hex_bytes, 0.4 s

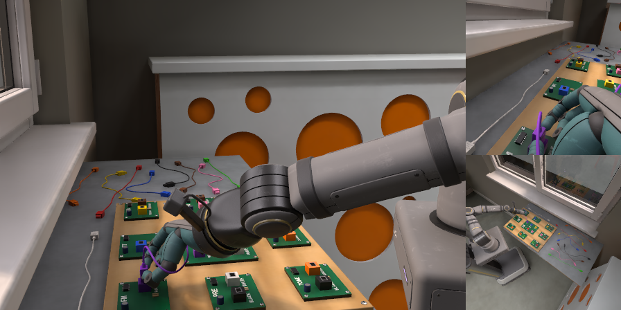R -115 293 608, -65 75 -9, -20 -6 98, 7, tips 15 25 90, 15 53 91, 5 36 60. Base. Camera 1133, 0 22 98, 100 1 0

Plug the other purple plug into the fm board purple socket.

8348056C7800800800E7F7FE8007FE800800800800800800800800800
